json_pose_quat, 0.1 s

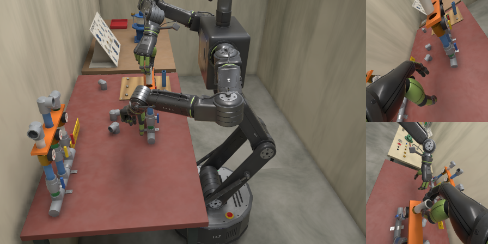R 343 114 1127, 1 4 -100, 44 90 4, 18, tips 15 32 123, 23 64 125, 6 64 125, -11 43 56, -22 42 51. L 398 302 972, -1 -1 -100, -44 90 -1, 64, tips 15 -7 124, 24 -86 125, 7 -86 125, -10 -40 66, -21 -39 60. Base. Camera 331 1327 1702, -9 -82 -57, -100 10 2
{"right": {"position": [0.343, 0.114, 1.127], "rotation": [0.002, -0.224, -0.974, -0.020], "gripper": 0.018, "thumb": [0.015, 0.032, 0.123], "index": [0.023, 0.064, 0.125], "middle": [0.006, 0.064, 0.125], "ring": [-0.011, 0.043, 0.056], "little": [-0.022, 0.042, 0.051]}, "left": {"position": [0.398, 0.302, 0.972], "rotation": [0.007, 0.227, -0.974, 0.004], "gripper": 0.064, "thumb": [0.015, -0.007, 0.124], "index": [0.024, -0.086, 0.125], "middle": [0.007, -0.086, 0.125], "ring": [-0.010, -0.040, 0.066], "little": [-0.021, -0.039, 0.060]}, "base": [0.000, 0.000, 0.000]}

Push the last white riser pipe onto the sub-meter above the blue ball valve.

{"right": {"position": [0.343, 0.113, 1.122], "gripper": 0.003, "thumb": [0.017, 0.056, 0.114], "index": [0.021, 0.052, 0.121], "middle": [0.006, 0.052, 0.120], "little": [-0.021, 0.041, 0.051]}, "left": {"index": [0.023, -0.086, 0.125], "little": [-0.021, -0.039, 0.059]}}
